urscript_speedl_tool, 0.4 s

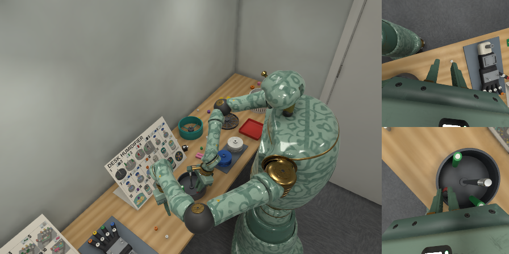R -31 1174 770, -33 94 -13, -40 -1 92, 13. L -136 1037 571, 14 94 -31, -91 -1 -42, 28. Base. Camera 1251, -4 69 72, 100 6 0

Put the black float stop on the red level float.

speedl(in_tool([-0.001, 0.002, 0.000, -0.02, -0.01, -0.01]), a=5) # right
rq_move(200) # right
speedl(in_tool([0.000, 0.000, 0.000, 0.00, 0.00, 0.00]), a=5) # left
rq_move(189) # left
set_base([0.000, 0.000, 0.000])
